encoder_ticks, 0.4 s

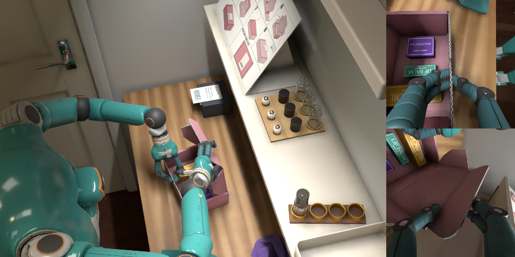R joints 90 54 -90 108 29 -19 47, 542 27 235, 52 71 -47, -1 55 83, 40, tips 0 -29 146, 12 30 147, -12 26 146. L joints 38 41 -32 103 72 -81 43, 417 106 56, -1 -50 -86, -100 5 -2, 0, tips 0 7 144, 12 -7 146, -12 -6 144. Torso joints 481. Base. Camera 218 -876 1595, 18 59 -79, 93 -36 -6
3071,2664,1026,3276,2378,1826,2577,40,0,-29,146,12,30,147,-12,26,146,2476,2509,1685,3224,2867,1121,2537,0,0,7,144,12,-7,146,-12,-6,144,481,0,0,2048

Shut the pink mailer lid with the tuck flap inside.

2876,2600,1171,3277,2102,1752,2563,48,0,-35,145,12,29,146,-12,31,146,2472,2506,1678,3216,2862,1122,2531,0,0,-15,131,12,12,136,-12,10,137,480,0,0,2048
